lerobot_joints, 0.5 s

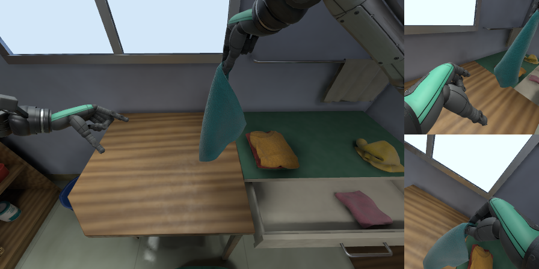R joints 82 39 -51 116 56 -90 61, 498 -57 1221, 17 23 -96, 97 10 20, 0, tips 16 38 125, 16 54 126, 6 45 63, -10 43 56, -22 42 51. L joints 54 89 -63 108 147 -40 -24, 445 255 1052, -11 -71 -70, -93 32 -18, 69, tips 15 11 123, 15 -103 125, 6 -44 75, -10 -40 67, -21 -38 60. Torso joints 315. Base. Head 0 41. Camera 109 0 1374, 71 0 -70, 0 -100 0
{"right_j1.pos": 81.6, "right_j2.pos": 38.7, "right_j3.pos": -51.0, "right_j4.pos": 115.9, "right_j5.pos": 55.7, "right_j6.pos": -89.8, "right_j7.pos": 60.6, "right_grip.pos": 0, "right_thumb_x.pos": 15.7, "right_thumb_y.pos": 38.4, "right_thumb_z.pos": 125.4, "right_index_x.pos": 16.2, "right_index_y.pos": 53.8, "right_index_z.pos": 126.2, "right_middle_x.pos": 6.5, "right_middle_y.pos": 44.9, "right_middle_z.pos": 62.6, "right_ring_x.pos": -10.1, "right_ring_y.pos": 43.2, "right_ring_z.pos": 55.8, "right_little_x.pos": -21.9, "right_little_y.pos": 42.0, "right_little_z.pos": 50.7, "left_j1.pos": 54.1, "left_j2.pos": 88.7, "left_j3.pos": -63.1, "left_j4.pos": 107.5, "left_j5.pos": 147.0, "left_j6.pos": -39.7, "left_j7.pos": -23.7, "left_grip.pos": 72, "left_thumb_x.pos": 14.8, "left_thumb_y.pos": 11.2, "left_thumb_z.pos": 123.3, "left_index_x.pos": 15.3, "left_index_y.pos": -102.5, "left_index_z.pos": 124.8, "left_middle_x.pos": 5.9, "left_middle_y.pos": -43.7, "left_middle_z.pos": 74.7, "left_ring_x.pos": -9.8, "left_ring_y.pos": -39.5, "left_ring_z.pos": 67.0, "left_little_x.pos": -21.2, "left_little_y.pos": -38.3, "left_little_z.pos": 60.3, "t1.pos": 314.9, "forward.pos": 0.0, "left.pos": 0.0, "turn_left.pos": 0.0, "pan.pos": -0.1, "tilt.pos": 41.2}

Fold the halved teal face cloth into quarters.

{"right_j1.pos": 84.0, "right_j2.pos": 32.9, "right_j3.pos": -54.5, "right_j4.pos": 113.1, "right_j5.pos": 48.9, "right_j6.pos": -99.6, "right_j7.pos": 75.5, "right_grip.pos": 0, "right_thumb_x.pos": 19.8, "right_thumb_y.pos": 78.4, "right_thumb_z.pos": 104.0, "right_index_x.pos": 24.8, "right_index_y.pos": 14.7, "right_index_z.pos": 103.7, "right_middle_x.pos": 6.5, "right_middle_y.pos": 44.9, "right_middle_z.pos": 62.5, "right_ring_x.pos": -10.2, "right_ring_y.pos": 43.5, "right_ring_z.pos": 55.6, "right_little_x.pos": -21.5, "right_little_y.pos": 42.0, "right_little_z.pos": 50.7, "left_j1.pos": 52.7, "left_j2.pos": 91.1, "left_j3.pos": -64.1, "left_j4.pos": 112.4, "left_j5.pos": 149.0, "left_j6.pos": -32.3, "left_j7.pos": -21.6, "left_grip.pos": 62, "left_thumb_x.pos": 14.8, "left_thumb_y.pos": 3.6, "left_thumb_z.pos": 124.8, "left_index_x.pos": 15.2, "left_index_y.pos": -96.1, "left_index_z.pos": 125.6, "left_middle_x.pos": 5.9, "left_middle_y.pos": -43.7, "left_middle_z.pos": 74.6, "left_ring_x.pos": -9.8, "left_ring_y.pos": -39.6, "left_ring_z.pos": 66.9, "left_little_x.pos": -21.1, "left_little_y.pos": -38.8, "left_little_z.pos": 59.8, "t1.pos": 314.9, "forward.pos": 0.0, "left.pos": 0.1, "turn_left.pos": 0.0, "pan.pos": -0.1, "tilt.pos": 41.3}
